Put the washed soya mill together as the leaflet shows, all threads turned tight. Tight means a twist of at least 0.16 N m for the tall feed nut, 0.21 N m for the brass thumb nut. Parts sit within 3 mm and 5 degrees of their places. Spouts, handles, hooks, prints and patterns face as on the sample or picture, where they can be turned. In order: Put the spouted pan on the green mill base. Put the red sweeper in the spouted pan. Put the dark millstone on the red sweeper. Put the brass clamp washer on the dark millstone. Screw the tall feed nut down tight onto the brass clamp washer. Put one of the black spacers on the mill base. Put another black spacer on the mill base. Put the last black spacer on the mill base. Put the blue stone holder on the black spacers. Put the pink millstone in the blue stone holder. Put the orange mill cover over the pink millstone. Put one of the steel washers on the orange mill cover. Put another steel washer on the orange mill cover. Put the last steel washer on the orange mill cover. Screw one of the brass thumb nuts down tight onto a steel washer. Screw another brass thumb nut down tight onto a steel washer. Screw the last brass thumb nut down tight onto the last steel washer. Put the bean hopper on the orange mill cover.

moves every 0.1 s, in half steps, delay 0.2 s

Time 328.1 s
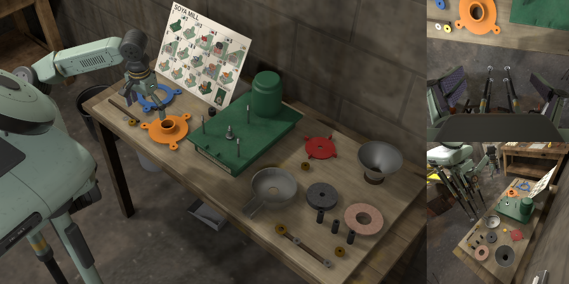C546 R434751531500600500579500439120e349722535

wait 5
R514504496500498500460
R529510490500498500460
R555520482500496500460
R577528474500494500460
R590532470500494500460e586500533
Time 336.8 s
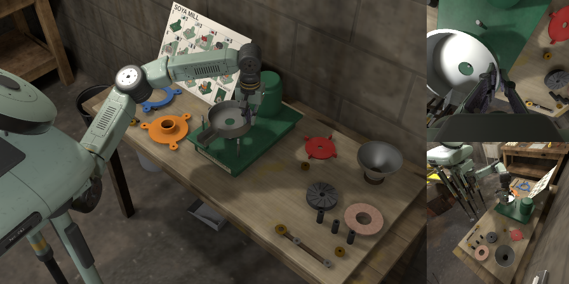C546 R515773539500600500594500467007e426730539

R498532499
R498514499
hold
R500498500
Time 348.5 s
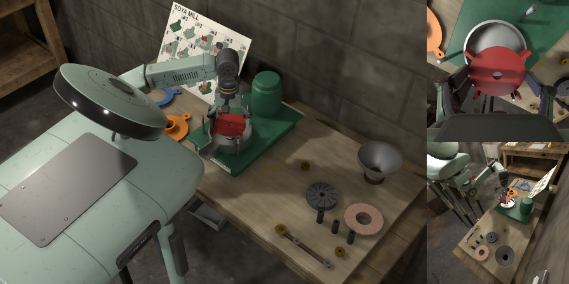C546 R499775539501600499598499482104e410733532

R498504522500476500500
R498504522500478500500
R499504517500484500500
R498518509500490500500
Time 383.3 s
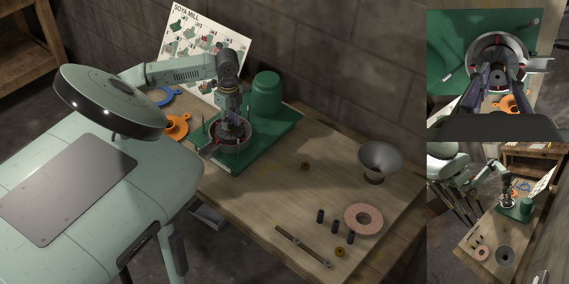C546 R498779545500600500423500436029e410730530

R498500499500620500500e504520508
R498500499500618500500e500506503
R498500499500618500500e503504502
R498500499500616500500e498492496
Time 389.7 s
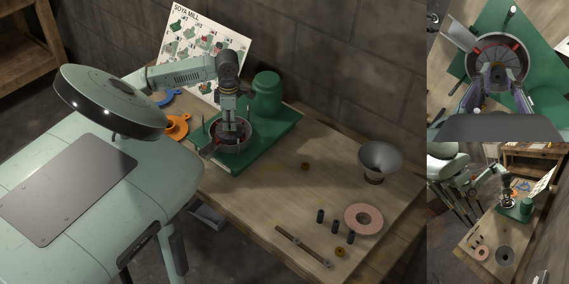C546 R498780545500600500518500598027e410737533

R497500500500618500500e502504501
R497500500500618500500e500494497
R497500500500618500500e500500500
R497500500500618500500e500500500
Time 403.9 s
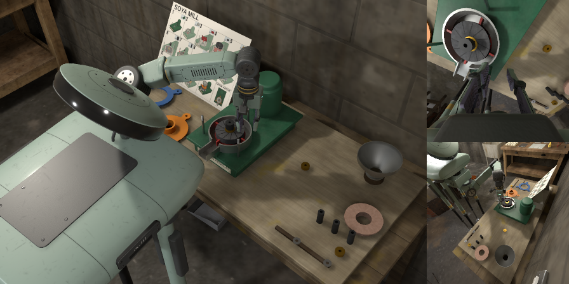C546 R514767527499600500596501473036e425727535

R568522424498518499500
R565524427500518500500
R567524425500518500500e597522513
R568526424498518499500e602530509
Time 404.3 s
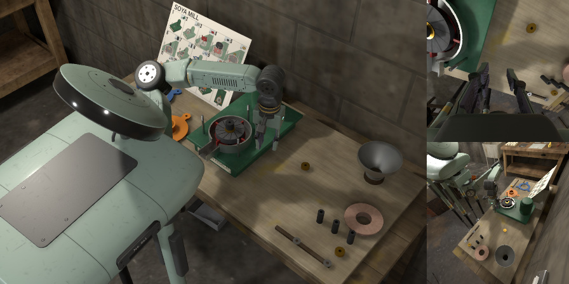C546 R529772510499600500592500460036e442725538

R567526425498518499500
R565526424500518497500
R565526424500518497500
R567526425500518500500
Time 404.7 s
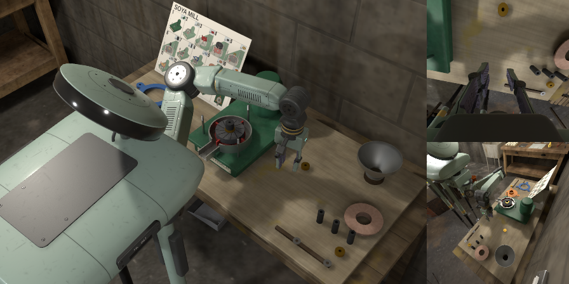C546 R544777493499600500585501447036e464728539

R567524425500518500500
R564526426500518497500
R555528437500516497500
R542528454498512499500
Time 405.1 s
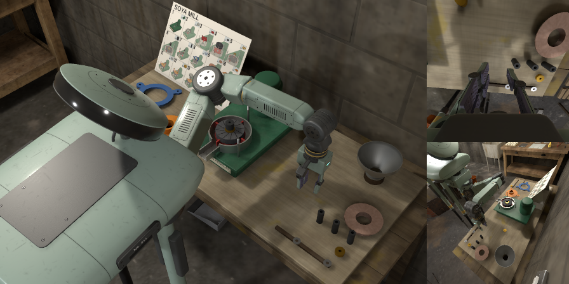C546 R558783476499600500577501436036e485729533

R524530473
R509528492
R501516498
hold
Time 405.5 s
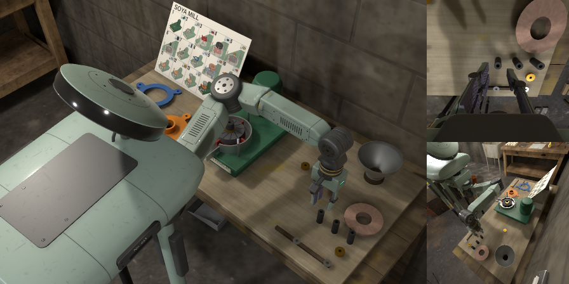C546 R566790467499600500572500431036e498732527

hold
hold
R499508502501502498500
R499518502
R499532502
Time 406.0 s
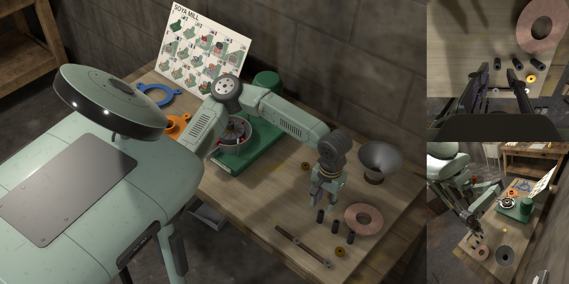C546 R566791467499600499572500431036e498733527

R498540499
R498534499
R500522500500500500464
R500512500
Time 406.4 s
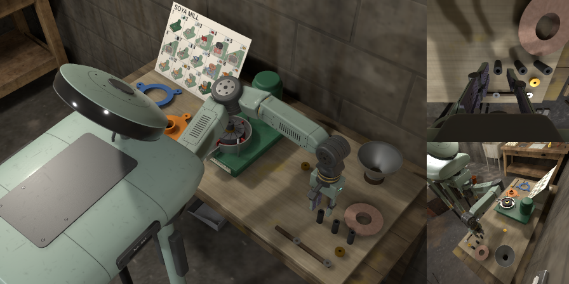C546 R566798467500600500572500430036e499736528

R500506500
hold
hold
hold
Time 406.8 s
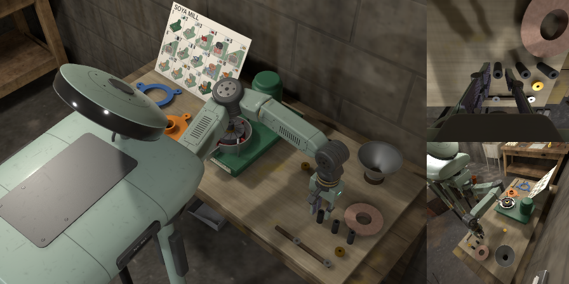C546 R566801467500600500572500430026e499738528

hold
hold
R500486500
R499468502
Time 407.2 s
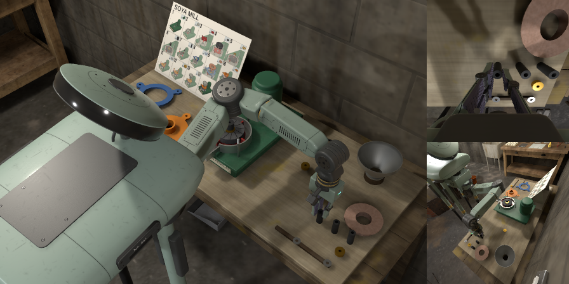C546 R566801467500600500572500430018e499738528

R496444505
R490424510
R469428526
R450444544
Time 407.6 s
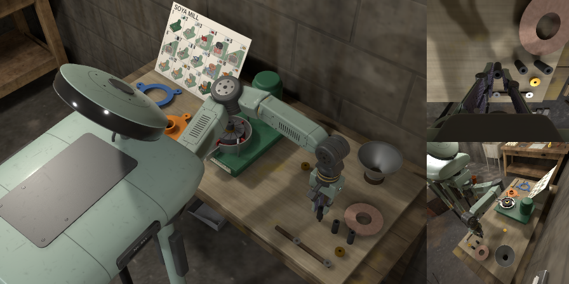C546 R565794468500600500572500430017e498735528

R436456559
R428460565
R425462569
R424464570e403494526
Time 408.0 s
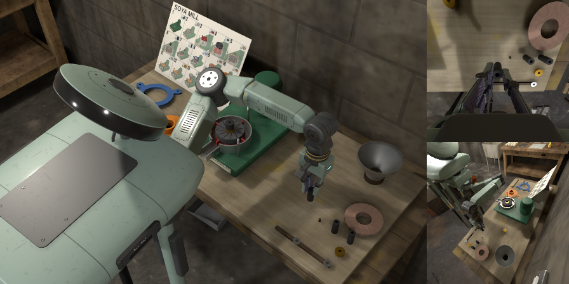C546 R556781476501600500572499430017e485730533

R424464570
R424462567
R425464566
R425464569
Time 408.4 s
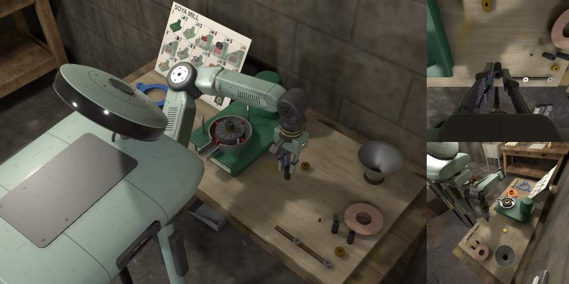C546 R539772491501600500572499430017e464729539

R425464569e410506501
R425464569e400484485
R428464565e406484480
R430466562e416488477
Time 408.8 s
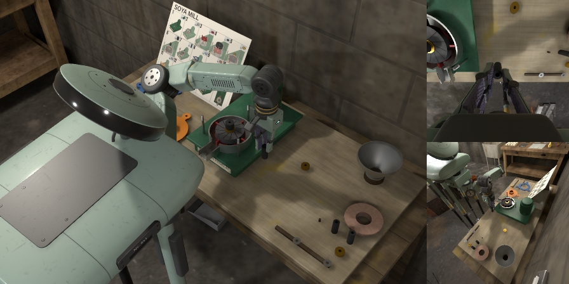C546 R523764506501600500572499430017e444731541

R442478554e427484473
R458492541e448492479
R477510523
R491520508
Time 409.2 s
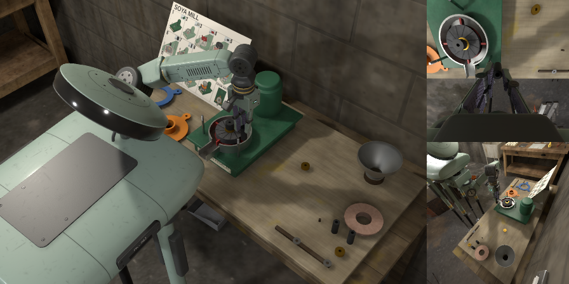C546 R508757519501600500572499430017e424728536

R499516502
R500506500
hold
hold
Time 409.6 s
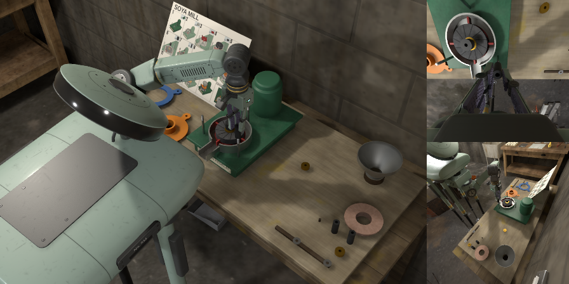C546 R505760522500600500572500430017e421730535

hold
R501502498
R501506498
R501510498
R500510500
R500510500
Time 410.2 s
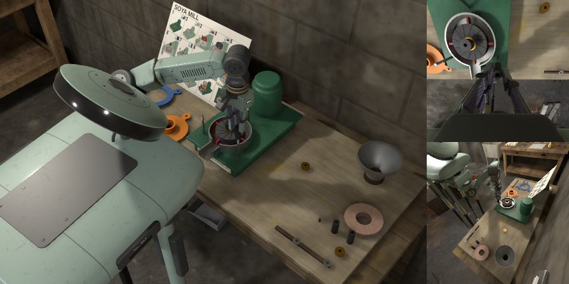C546 R505761522500600500572500430017e421730535

R500512500
R500512500
R500510500
R500510500
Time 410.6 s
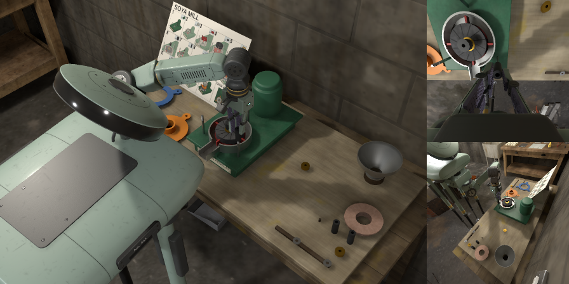C546 R505763522500600500572500430017e420731535

R500512500
R500512500
R500510500
R502506501
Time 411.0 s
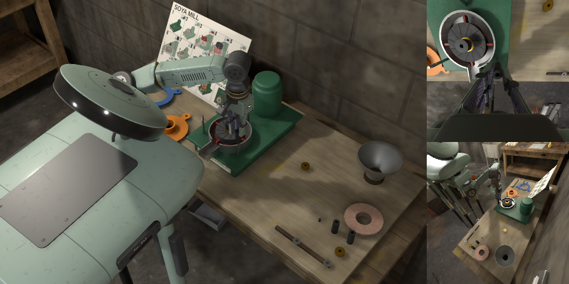C546 R505766522500600500572500430017e420733536

hold
R499500502
R496500499
R500500497
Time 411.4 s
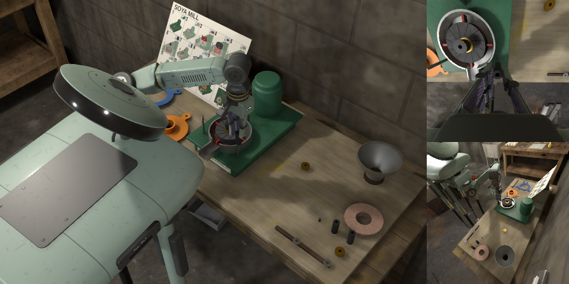C546 R505767522500600500572500430017e420733536

R502500497502500501500
R503504500
R500508503
R499506502
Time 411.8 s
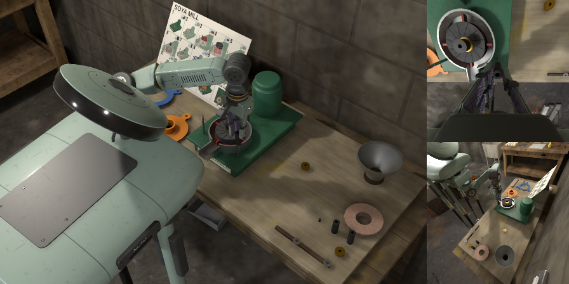C546 R505767522500600500572501430017e420733536

hold
hold
R500502500
R500514500
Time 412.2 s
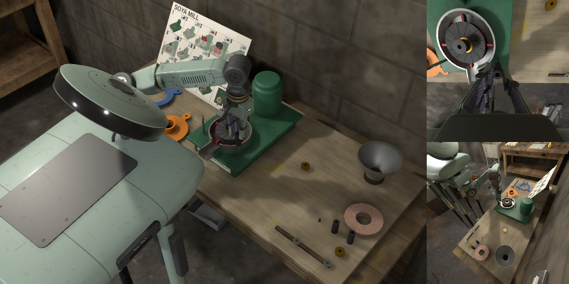C546 R505768522500600501572501430017e420734536

R500528500
R500548500
R500562500e491526505
R500552500e492520504
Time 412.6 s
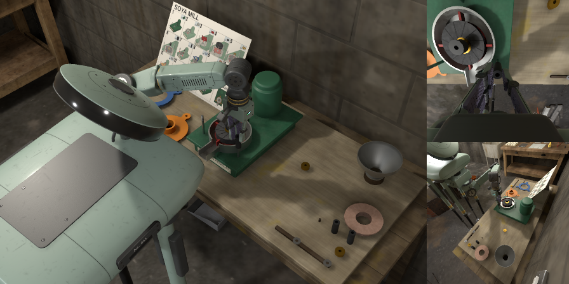C546 R505773522499600501572501430017e420735537

R500536500e493514502
R500518500e496510502
Re499506502
hold
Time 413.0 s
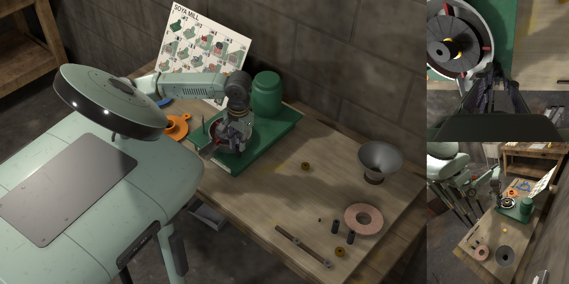C546 R505783522499600501572501430017e418740538

hold
R500500500500500500510
hold
hold
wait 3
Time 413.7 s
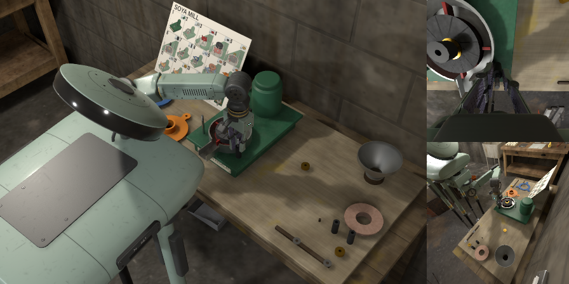C546 R505783522500600501572501430017e418741538

hold
hold
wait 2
R500484500
R500466500
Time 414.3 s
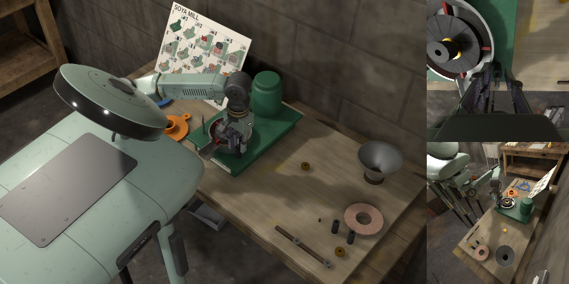C546 R505783522500600501572501430028e418741538

R501442498
R505424497
R517438485
R534464470500500500508e538464500
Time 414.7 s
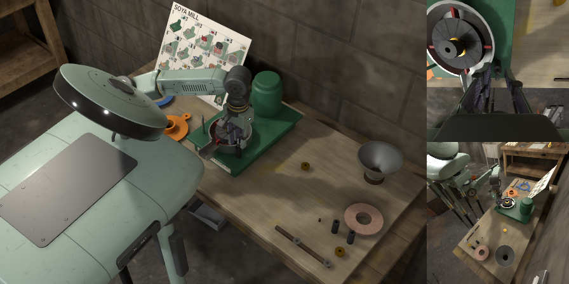C546 R505776522500600501572501430028e419737537

R553492453e559464503
R567514438e576470507
R579522430e588474508
R579524430e593476502
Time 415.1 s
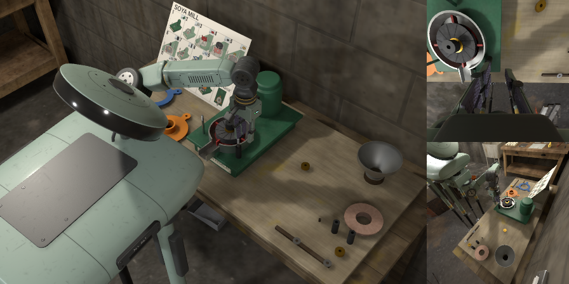C546 R512767516500600501572501430032e428729537

R579524430e602498507
R579524430e611516508
R579524430
R579524430e609514492
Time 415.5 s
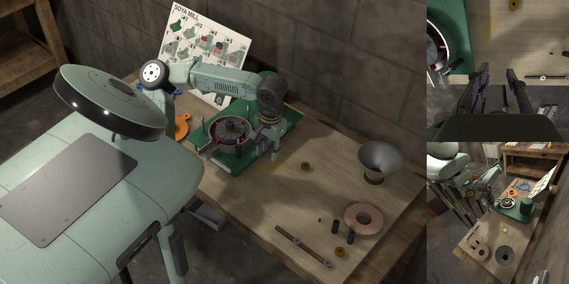C546 R529772500499600501572501430036e449725538

R578524427e612526487
R581526426e608520476
R579524430
R580522428
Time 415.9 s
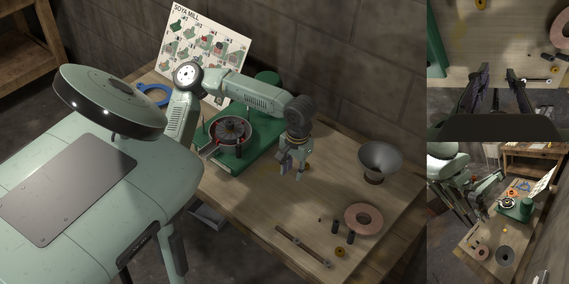C546 R547777484499600501572501430036e475728536

R580524428
R576526433
R567526441
R553528452
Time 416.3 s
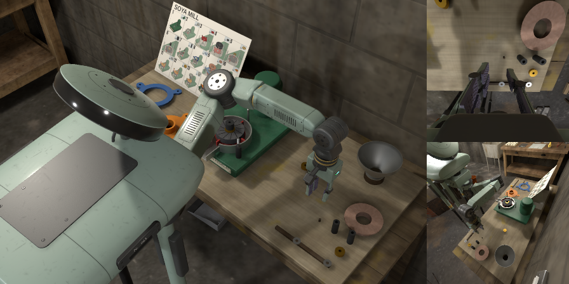C546 R564782468499600501572501430036e496729527

R532530472
R513528490
R503518500
R500506503
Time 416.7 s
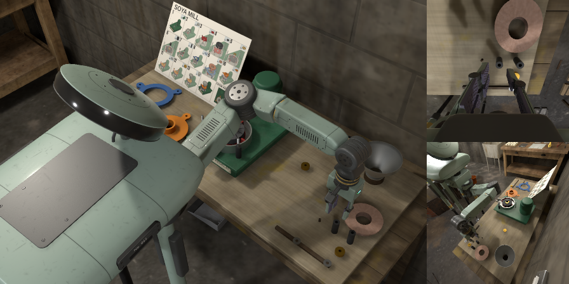C546 R575788458499600501572501430036e509732518

R499500502498500499500
R500500500
R500502500
R500508500
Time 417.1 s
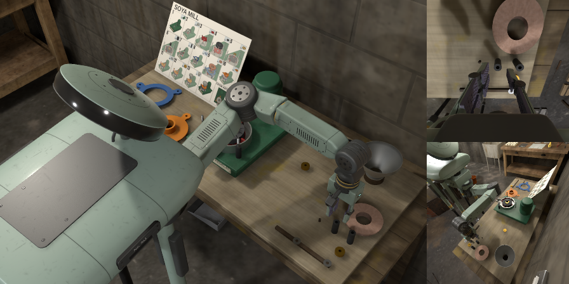C546 R576791458500600500572500430036e509734519

R498518499
R498532499
R498542499
R499534502
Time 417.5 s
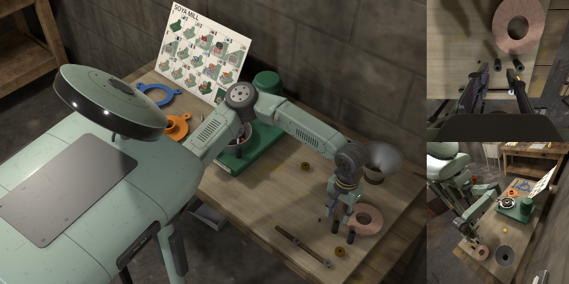C546 R576793458500600500572500430036e509735519

R500522500498502499464
R500512500
R500506500500500500500
R500502500
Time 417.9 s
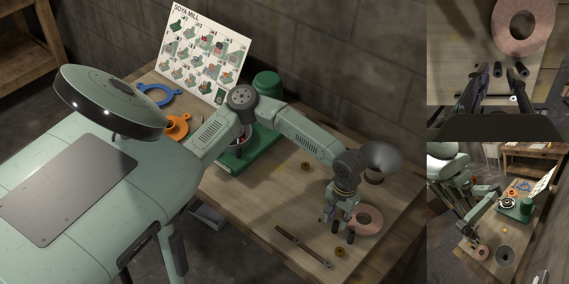C546 R575800458500600500571500430036e510738520

hold
hold
hold
hold
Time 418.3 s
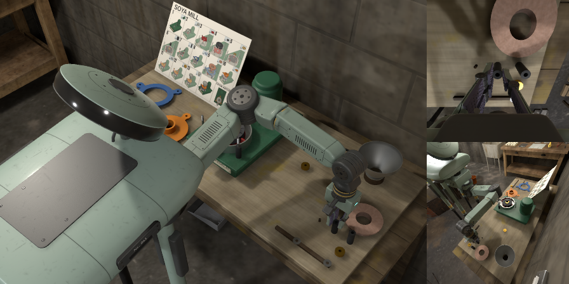C546 R575801458500600500571500430018e510738520

R500486500
R499466502
R495440503
R487424510
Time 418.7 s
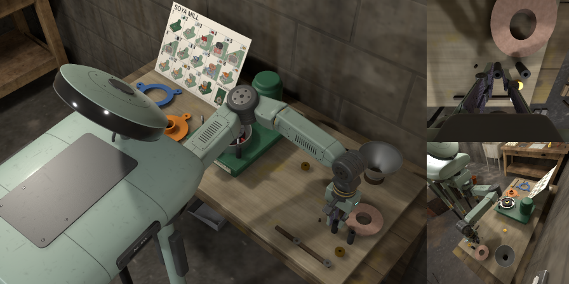C546 R575800458500600499571499430017e509738520

R468432531
R446448552
R432460564
R425466569
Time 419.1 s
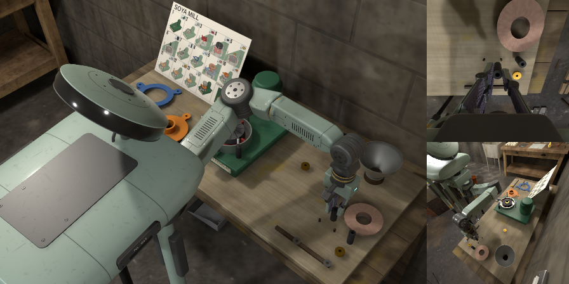C546 R572786461501600500571499430017e504731522

R422468573
R422468573
R422468573e403496536
R422468573e401496529
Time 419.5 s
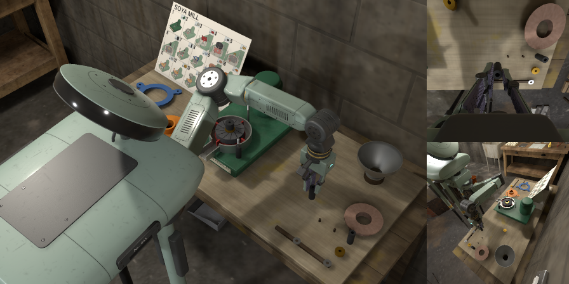C546 R556777476501600500571499430017e486729532

R423468572
R423468572
R425468573
R423468572
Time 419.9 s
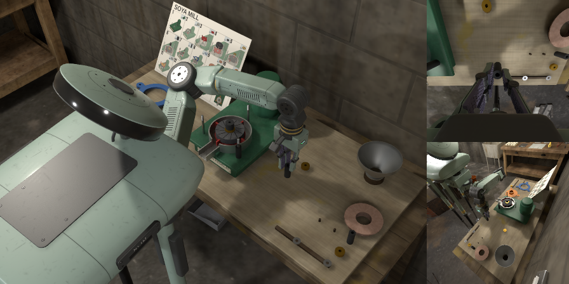C546 R539770492501600499571499430017e464729539

R423470572e401498496
R422472573e396486484
R423474572e397484475
R425478573500500500500e403490472
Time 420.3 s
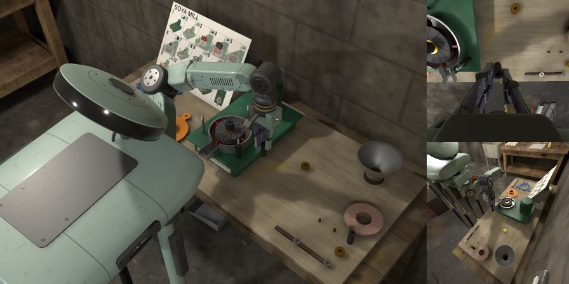C546 R522763508501600499571499430017e442731541

R421482575e405490466
R419484576e410492462
R421488575e419490457
R422492573e429494457
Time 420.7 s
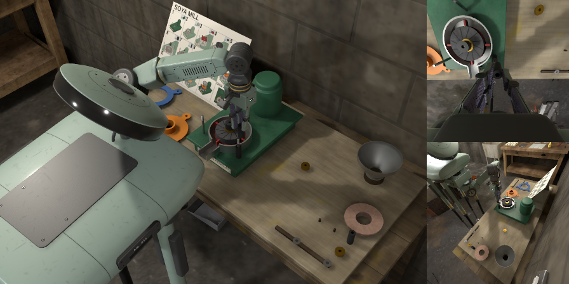C546 R505758524501600499571498430017e420729534

R419494576e439510467
R422496573e448508469
R436502562e458494467
R449508549e469498475
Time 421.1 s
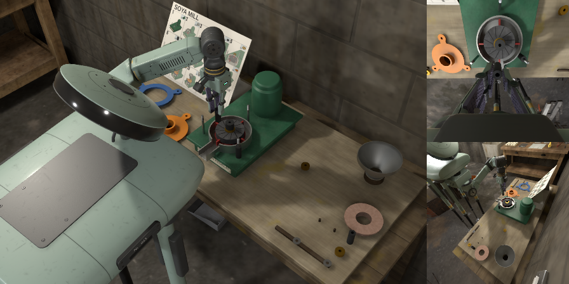C546 R487756540501600499571498430017e404729526

R472518526
R489528511
R498520503
hold
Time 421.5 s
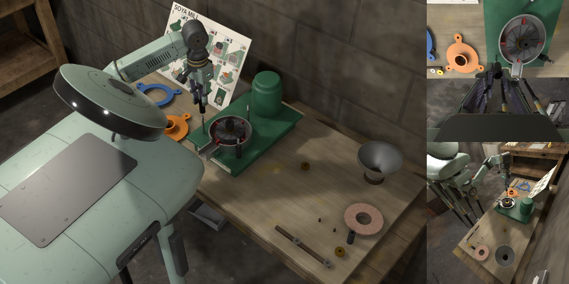C546 R475758551501600499571499430017e397730521

hold
hold
R503502500
R504506498
R501510498
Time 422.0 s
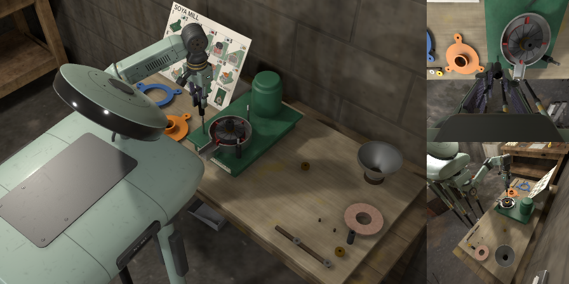C546 R475760551501600499571499430017e396731521

R500510500
R500510500
R500512500
R500512500
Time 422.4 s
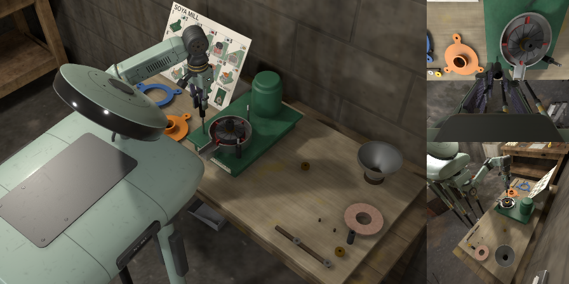C546 R476762551501600499571499430017e396732522

R500510500
R500510500
R500510500
R500512500
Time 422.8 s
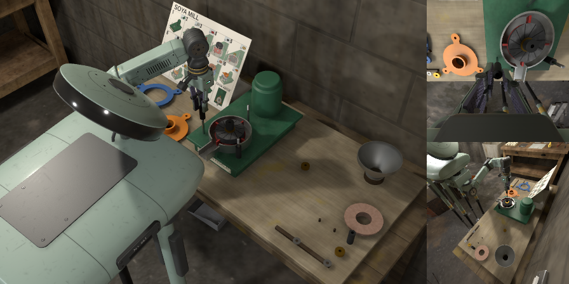C546 R475765551501600499571499430017e395734522

R500510500
R502506501
R502502501
R499502502
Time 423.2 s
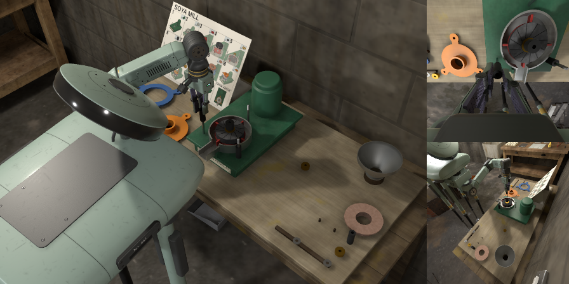C546 R476767551501600499571499430017e395735522

R496502499
R500502497
R502502497
R503504500
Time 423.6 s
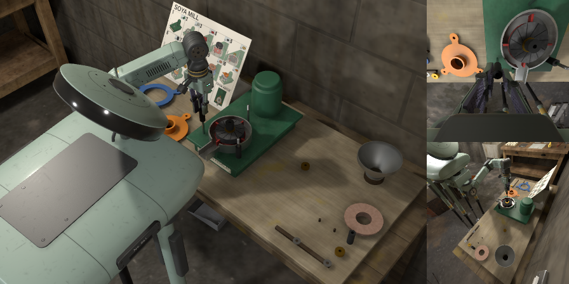C546 R475767551501600499571499430017e394735522

R500508500
R500506500500502500500
hold
hold
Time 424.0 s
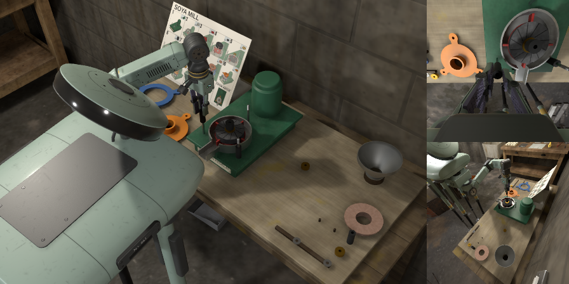C546 R475768551501600499571499430017e395736522

R500512500
R500530500
R500548500e490520500
R500560500e488524499
